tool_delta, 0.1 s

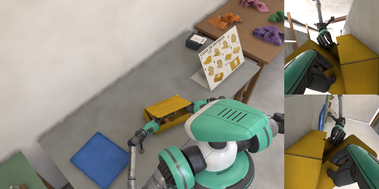R 183 1266 892, -76 38 53, -63 -23 -74, 0, tips 15 42 121, 21 56 124, 5 56 123, -13 54 121, -27 60 110. L -17 1267 801, 6 37 93, -97 23 -2, 0, tips 13 -41 122, 19 -55 125, 4 -54 124, -12 -52 121, -27 -58 110. Base. Camera 1378, -6 78 62, 100 7 0

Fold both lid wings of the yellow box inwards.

R504501502500503501500t504508497i499495498m500500500r500500501l498500500 L504497501502503499500t499501500i500499500m500498500r500499500l500498500 B500500500
